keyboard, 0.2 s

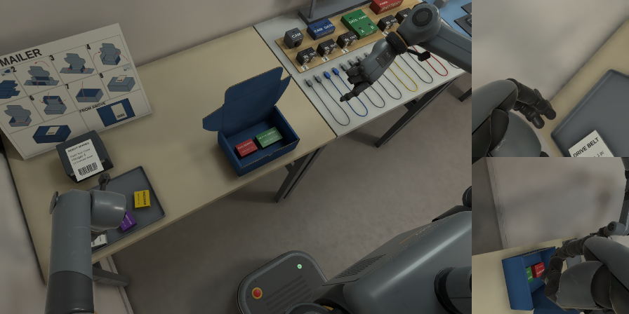R 380 707 585, -43 87 26, -52 0 -85, 0, tips 35 77 94, 30 110 120, 6 40 65, -13 37 59. L -326 840 157, 1 100 -1, 96 0 29, 66, tips 16 -5 124, 27 -88 125, 6 -88 125, -13 -40 67. Base. Camera 1791, 6 90 42, 100 -7 0

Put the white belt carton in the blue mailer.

L> a1 f10 w4 x1 thumb 0 -1 0 middle 0 1 0
